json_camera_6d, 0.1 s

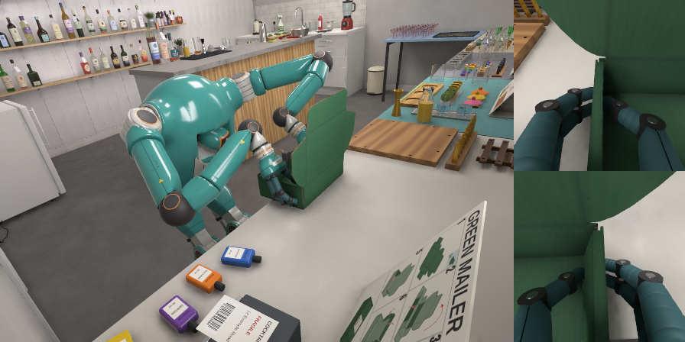R 106 82 884, 54 84 -2, -64 39 -66, 18, tips 0 -26 144, 12 10 145, -12 9 146. L 256 -31 1035, 70 69 -20, -63 47 -62, 4, tips 0 11 144, 12 -11 146, -12 -10 146. Base. Camera 1326, -11 -88 -47
{"right": {"position": [0.106, 0.082, 0.884], "rotation": [0.552, -0.370, -0.747, -0.639, 0.388, -0.664], "gripper": 0.018, "thumb": [0.000, -0.026, 0.144], "index": [0.012, 0.010, 0.145], "middle": [-0.012, 0.009, 0.146]}, "left": {"position": [0.256, -0.031, 1.035], "rotation": [0.332, -0.557, -0.761, -0.631, 0.469, -0.618], "gripper": 0.004, "thumb": [0.000, 0.011, 0.144], "index": [0.012, -0.011, 0.146], "middle": [-0.012, -0.010, 0.146]}, "base": [0.000, 0.000, 0.000]}

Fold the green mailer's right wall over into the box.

{"right": {"position": [0.105, 0.081, 0.885], "rotation": [0.553, -0.370, -0.746, -0.637, 0.389, -0.665], "gripper": 0.000, "thumb": [0.000, -0.006, 0.138], "index": [0.012, -0.006, 0.139], "middle": [-0.012, -0.008, 0.138]}, "left": {"position": [0.256, -0.031, 1.035], "rotation": [0.329, -0.559, -0.761, -0.632, 0.469, -0.617], "gripper": 0.001, "thumb": [0.000, 0.000, 0.139], "index": [0.012, 0.000, 0.142], "middle": [-0.012, -0.002, 0.142]}, "base": [0.000, 0.000, 0.000]}
